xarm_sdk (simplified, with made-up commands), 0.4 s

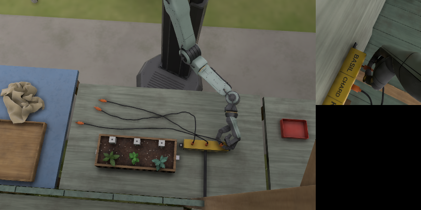R 528 534 83, 90 -29 -31, 30 95 -3, 0, tips 23 42 128, 24 69 131, 8 54 76, -14 51 67. Base. Camera 925 370 1457, -31 -16 -94, -46 89 0
arm.set_servo_cartesian([527.7, 534.1, 83.1, -173.9, 71.8, 168.6])
arm.set_gripper_position(2)
arm.move_thumb(22.8, 41.8, 127.9)
arm.move_index(24.4, 68.6, 130.7)
arm.move_middle(8.4, 53.8, 75.9)
arm.move_ring(-13.9, 51.5, 67.4)
base.move(0.0, 0.0, 0.0)

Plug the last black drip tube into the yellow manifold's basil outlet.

arm.set_servo_cartesian([527.6, 528.7, 63.8, -172.7, 71.7, 169.8])
arm.set_gripper_position(0)
arm.move_thumb(26.4, 66.9, 113.1)
arm.move_index(30.4, 42.4, 112.7)
arm.move_middle(8.4, 54.3, 75.3)
arm.move_ring(-13.9, 52.0, 66.9)
